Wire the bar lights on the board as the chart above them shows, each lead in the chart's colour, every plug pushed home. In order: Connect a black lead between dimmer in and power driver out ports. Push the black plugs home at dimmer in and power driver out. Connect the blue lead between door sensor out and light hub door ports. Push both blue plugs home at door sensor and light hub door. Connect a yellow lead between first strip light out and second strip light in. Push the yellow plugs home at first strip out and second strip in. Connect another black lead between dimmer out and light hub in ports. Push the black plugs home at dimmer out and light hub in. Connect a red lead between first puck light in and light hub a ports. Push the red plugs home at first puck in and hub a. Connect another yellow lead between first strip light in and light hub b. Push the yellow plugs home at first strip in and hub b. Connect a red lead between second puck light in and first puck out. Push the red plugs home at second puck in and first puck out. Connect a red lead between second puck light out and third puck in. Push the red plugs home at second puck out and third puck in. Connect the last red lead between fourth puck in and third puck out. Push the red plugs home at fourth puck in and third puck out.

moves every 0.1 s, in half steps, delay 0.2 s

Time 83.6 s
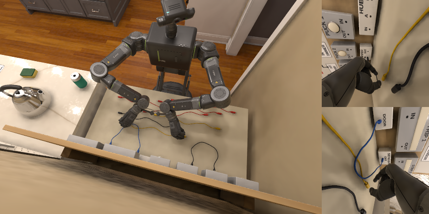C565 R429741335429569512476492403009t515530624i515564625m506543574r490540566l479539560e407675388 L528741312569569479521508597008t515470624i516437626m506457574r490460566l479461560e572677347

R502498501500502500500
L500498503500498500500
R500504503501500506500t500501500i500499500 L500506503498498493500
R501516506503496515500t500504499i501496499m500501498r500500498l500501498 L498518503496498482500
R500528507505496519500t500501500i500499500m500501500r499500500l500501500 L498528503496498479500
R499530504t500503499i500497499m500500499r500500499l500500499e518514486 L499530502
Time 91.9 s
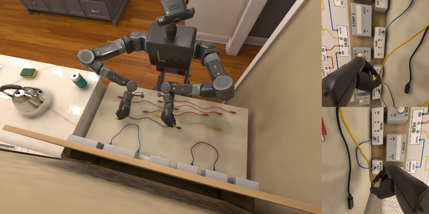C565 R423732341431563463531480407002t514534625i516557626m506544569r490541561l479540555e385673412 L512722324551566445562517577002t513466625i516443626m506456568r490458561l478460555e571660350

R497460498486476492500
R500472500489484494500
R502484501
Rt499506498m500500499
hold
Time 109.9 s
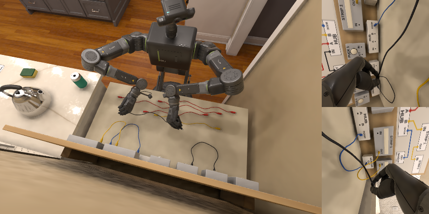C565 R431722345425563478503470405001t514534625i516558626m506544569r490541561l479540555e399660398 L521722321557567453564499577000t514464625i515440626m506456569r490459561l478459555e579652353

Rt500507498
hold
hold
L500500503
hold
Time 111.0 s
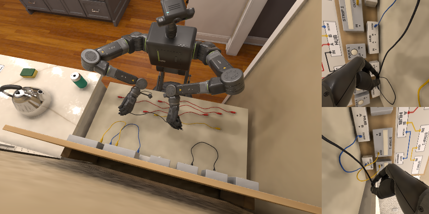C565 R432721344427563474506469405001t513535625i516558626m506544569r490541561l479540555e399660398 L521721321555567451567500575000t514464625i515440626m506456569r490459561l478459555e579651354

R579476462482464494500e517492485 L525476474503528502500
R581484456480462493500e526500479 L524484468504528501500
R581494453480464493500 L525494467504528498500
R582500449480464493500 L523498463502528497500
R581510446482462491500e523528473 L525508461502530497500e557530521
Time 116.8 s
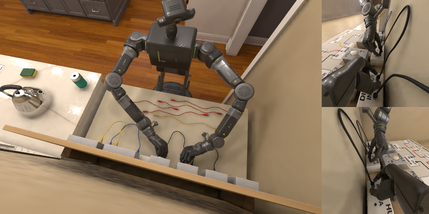C565 R494738280504557418587458475009t514529625i515565625m507543568r490541562l479540556e425685378 L528739273458558430589542481010t514471624i515436626m507456568r490460561l479461555e608687359

Lm500501504r500500502
Rm500500502r500500502 Lr500500502l501500502
Rm500500502r500500502l500500501 Lm500499502r500500502
R500498503501498498500m499500502 L498496503502500501500
R502498504507492498500m499500502 L499496504506504499500
R507498508512486497500l501499501 L501496506511510498500
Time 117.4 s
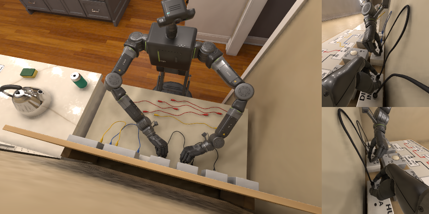C565 R495738280504557418587458475009t515529625i515564625m507543572r490541565l478540559e425685378 L528739273458558430589542482009t515470624i515436626m507457574r490460565l479461560e607687359

R503498510515484497500m500501502 L501496506512512497500
R492500507510490497500 L499498504510508497500
hold
R496496505501500498500
Rt500503500i500498500 L500496503t500498500i500503500
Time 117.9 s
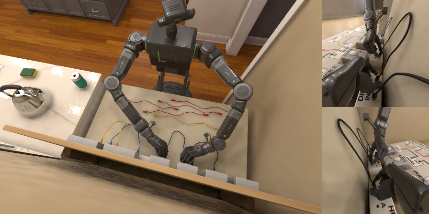C565 R495739281512564424588458479009t515529625i515564625m506543574r490541566l479539560e421697381 L528739274454564438588542479009t515470624i515436626m507456574r490460566l479461560e605684357

R502496504500500500500t500506500i501495500 Lt500495500i500506500
Rt500506500i501495500 Li501506500
Rt500506500i501495500 Lt500496500i501507500
Lt500499500i500503500
Rt501515494i502485494m500500499r500500499l500500499 Lt502485495i503516494m500500499r500500499l500500499
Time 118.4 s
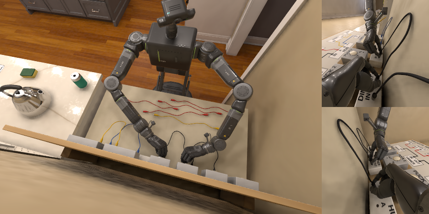C565 R495739281513564424588458479003t515534625i516560626m506544574r490541566l479539560e420697381 L528739274454564438588543479003t515467625i516441626m507456574r490460566l479461560e605683357

Rt503531485i505470485m500500497r500500497l500500497 Lt504469485i506531483m500500497r500500497l500500497
Rt506543474i509459473 Lt506457475i509541472
Ri509461474m500500497r500500497l501500497 Lm500500497r500500497l501500497
R499496502i509460474m500500497r500500497l501501497 L499496502m500500497r500500497l501499497
R497494500m500500497 L497494498i509541472m500500497
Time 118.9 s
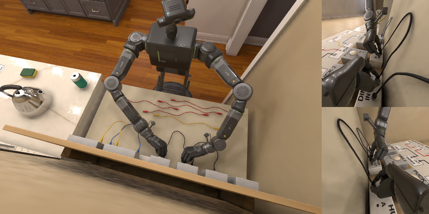C565 R495739281512564424588458479000t515537624i516558625m506544572r491540563l479539557e420697381 L528739274454564438588543479000t515464624i517444626m507456571r490460563l479461557e604683357

R494494495m500500497r499500497l500500498 L498494493t507461477i509542472m500500497r500500497l500500498
R492494491m500500497r499500497l500500498 L498494489m500500497l500500498
R488498486 L499496482m500500497r500499497l500500498
R486498482t506540476i510459473m500500497r500501498l500501498 L499498479
R485498481 L500498477t506462478m500500497l500499498
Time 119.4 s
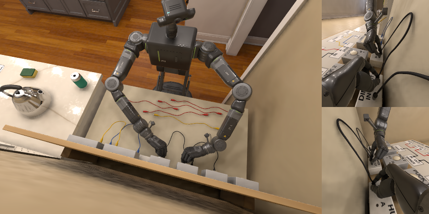C565 R495739281513565425588458479000t516538624i516559625m506544567r490540559l479540553e421701382 L528739273454564439588543479000t515463623i516442626m507456567r490460559l479460554e604683356

R485498481t504539477i509458473m500500497r500501498 L500500477
R488500483 Lm500499498r499499499l500499499
R488500486m500501498r500501499l500501499 L502498481
R489500484
Lt503463479i509544471r500498499l500499499
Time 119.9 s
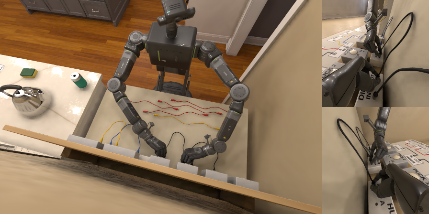C565 R494739279514565425588458480000t517539623i516559625m506544563r490541556l479541552e423706382 L528739271453564439588543478000t517462623i516441626m507455563r490459557l478459551e601684355

R495498494 L498498493t504462478i509543472
R502498504t502532483i506464480r500501500 L496496505t503469484i507537480r500499500
R504498505t501513495i502485494 L497496508t501487495i502515494r500501500l500500501
Rt501500500i500501500r500499500 Lt501500500i500499500l500501501
R499496504t501500500i500502500r500499500 Lt501500500i500498500r500501500
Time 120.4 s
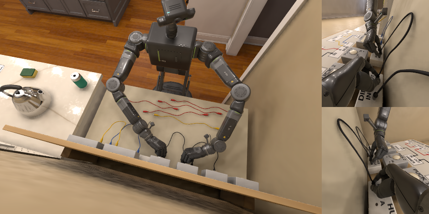C565 R494739280513564424588458479000t516538624i517559625m506545563r490542556l478542551e422704382 L528739272454564439588543479000t516462623i516442626m507455563r490457556l478458550e602684356

Rt501500499i500502500 Lt501501499i500498500
Rt501499499i500502500 Lt501501499i500498500
Rt500498499i499504500 Lt501504500i500496500m500500501r500500501l501500501
Rt500498500 Lt499505501m500502504r500500503
Rt500498500i500501500 Li499498499m500501507r500501503l501501505
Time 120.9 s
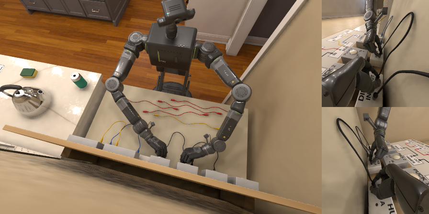C565 R494739279513564424588458479004t517535623i516562625m506545563r490542556l478542551e421701382 L527739272454564438588543479004t517466623i516438626m507455563r490458556l478459551e603684356

Rt500497500i500498500m500500502r500500501l500499501 Lm499500505r500502507l500501504
Rt499497501i500498500m500499506r500498503 Li499501500m500500503
Ri499499500m500500505r500499506l501498505 Lm500500502l500500502
Rm500500503r500499504l501499504 Lm500500502r500500502
Rt499499500m500498504r500500503 Lm500500502r500500502l501500502
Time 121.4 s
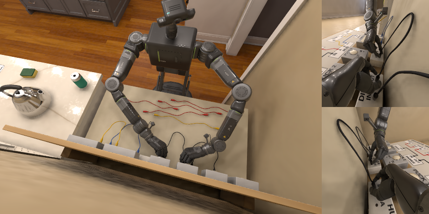C565 R494739280513564424588458479008t516531624i516563625m506544566r490540558l478540552e421701382 L528739272454564438588543479009t516470624i515435625m507457570r490460564l478460556e603683356

R498494506m500498505r500500502l500500503 L496494505500498500500m500500502
R495486514498502499500 L494488511500494497500m500500502l500500502
R485474523500504497500r500500502l500500503 L491476521502488494500m499500502
R468462539498506496500m500501502r500500502 L485462533503482490500
R449456554499508494500r500500502 L478452546504478488500m500500501l501501501
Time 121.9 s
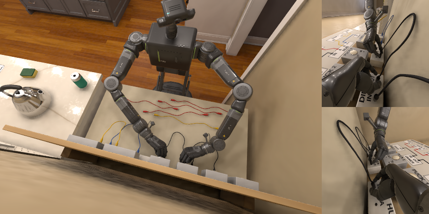C565 R494738281512564424588457478008t515530624i515564625m507542572r490540563l479539558e420698381 L527738273457565437589542482009t516470624i515436626m507457573r490460566l478460559e604683357

R432450566501510496500 L470446555504474488500
R424448573501510496500r500500501 L467446560504474488500
R421446573501508496500 L466444562502474487500
R421450573501508496500e432444569 L466448562504474485500
R421450573501508496500e436450574 L466450562505474486500
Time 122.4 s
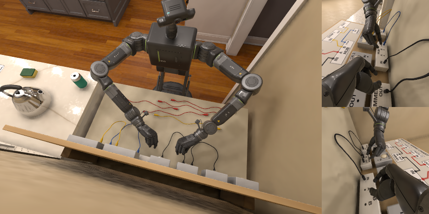C565 R479726295509563423584454472009t515530624i515563625m507543574r490540566l479539559e408672388 L521726285477570433594533502009t516471624i515436626m507457574r490460566l479461560e611672362

R423450575501508496500e435460582 L464450563504476488500
R422452576501508496500e431482594 L466452565504474488500e484474495
R426450577499510494500e434488600 L468448566504472485500e454434495
R432456579500510493500e442496602 L472456567506468482500
R447456570499510494500e455500592 L475454559503466482500
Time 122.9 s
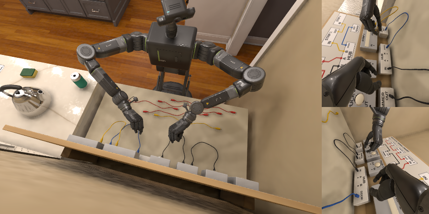C565 R459714314505563422579450465009t515530624i515563625m507543574r490540566l479540559e391661408 L514714300500574433594522524009t516471624i515436626m507457574r490460566l479461560e609661363

R469470554501508496500e472504564 L486474548504472485500
R491486531500506497500 L497486528503480490500
R502492511 L503490510
L503498502
hold
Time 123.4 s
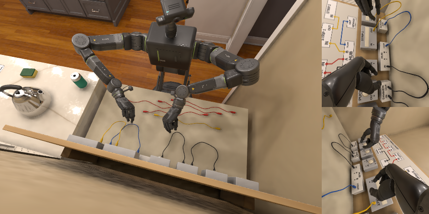C565 R449707327503562422574446460009t515530624i515563625m507543574r490540566l479540559e381660427 L510707312523575438588510546009t516471624i515436626m507457574r490460566l479461560e595645362

hold
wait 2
R502496501
R504496501 L504498501
hold
hold
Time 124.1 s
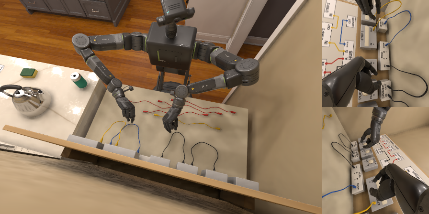C565 R449707327502562422574446460009t515530624i515563625m507543574r490540566l479540559e381661427 L511707312524575438588510546009t516471624i515436626m507457574r490460566l479461560e594645362

hold
hold
B495503500
B484511500
B472519499
B461527499
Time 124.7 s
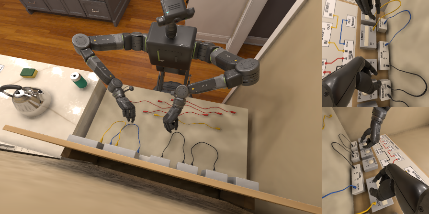C565 R450708327503562422574446460009t515530624i515563625m507543574r490540566l479540559e381660428 L511707312524575438588510546009t516471624i515436626m507457574r490460566l479461560e595645362

R511490508 B454531499
B451533499
B453532499
B458529499
B467522499
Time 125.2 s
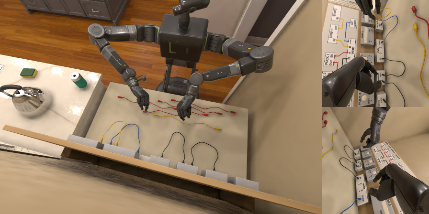C565 R471706347502562421574446460009t515530624i515563625m507543574r490540566l479540559e399660445 L532706332523575438588511546009t516471624i515436626m507457574r490460566l479461560e614645379

B480514500
hold
hold
hold
hold
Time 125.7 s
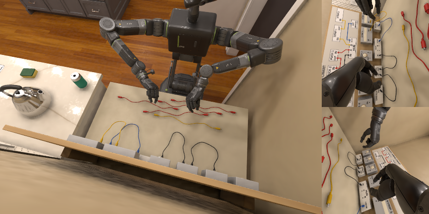C565 R482706357502562421574447460009t515530624i515563625m507543574r490540566l479540559e413660457 L543707341523575437589511545009t516471624i515436626m507457574r490460566l479461560e626645390

hold
hold
hold
hold
hold
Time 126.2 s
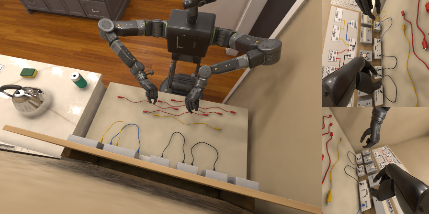C565 R481707356502562422574446459009t515530624i515563625m507543574r490540566l479540559e412660457 L542707341523575438589510545009t516471624i515436626m507457574r490460566l479461560e626645390

R504498505500506497500 L504498505495496506500
R509500512501514496500 L507500510492490514500
R515504517501524496500 L516504515488482519500
R519512522504532495500 L526508515487476520500
R519516525506538499500 L536508515485474519500
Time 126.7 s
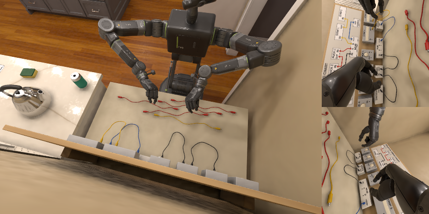C565 R481707357499562422570445455009t515530624i515563625m507543574r490540566l479540559e413659456 L542707342522574436586517549009t516471624i515436626m507457574r490460566l479461560e627646390

R519520525507540500500 L543508513486474515500
R521522526508540503500 L551508509487474510500e511518498
R521526526509538504500 L555510507491474506500e510514500
R521528526512538507500 L559512505493474502500e513510502
R521528526512538507500 L562514504497474500500e512510504
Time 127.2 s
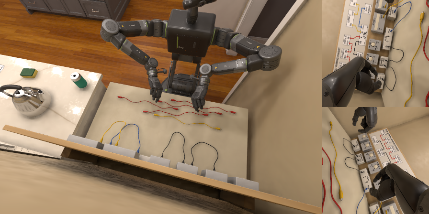C565 R485713363475566429551447432009t515530624i515563625m507543574r490540566l479540559e422652444 L553709344527569433570534563009t516471624i515436626m507457574r490460566l479461560e630653388

R519530525514538508500 L563518503500474497500
R519530522513538510500 L565520504502476494500
R518534519516536509500 L563524503506476492500
R517534518517536511500e574520439 L560528503506476492500
R515536517518536509500e571522446 L558534504509476492500
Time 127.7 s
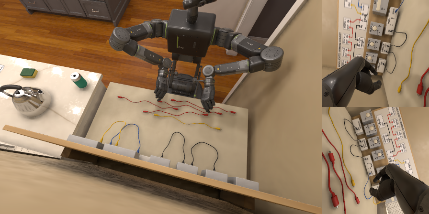C565 R488721369450571449529459414009t515530624i515563625m507543574r490540566l479540559e439650425 L569714345541568440555534576009t516471624i515436626m507457574r490460566l479461560e635656389

R513538515518534509500e566528452 L554538506510478490500
R512538514520534507500e556532460 L548542509513478490500
R510538510520534507500e554536466 L543546513513476490500e494516491
R507540508520532507500 L536556515514476491500e485518483
R505538504520532507500 L531556516514478491500e478518483
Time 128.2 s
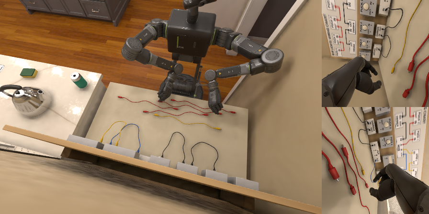C565 R491731374434572479504475403009t515530624i515563625m507543574r490540566l479540559e455656412 L584724347557569456541523588009t516471624i515436626m507457574r490460566l479461560e637660390

R504536505519528505500 L521558519513482492500
R503528502515524504500 L512550517511484496500
R500520500510518503500 L506538515510488497500
R500514500506512502500 L503526512507492498500
R499506502503506500500 L501512508
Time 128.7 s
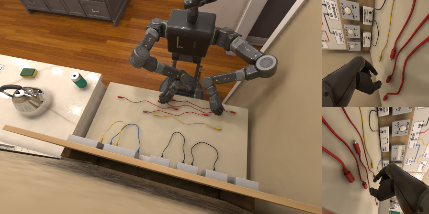C565 R493740376429570508480490403009t515530624i515563625m507543574r490540566l479540559e464665406 L591738351567570474526510596009t516471624i515436626m507457574r490460566l479461560e633666386

L499504504501498498500
hold
hold
hold
hold
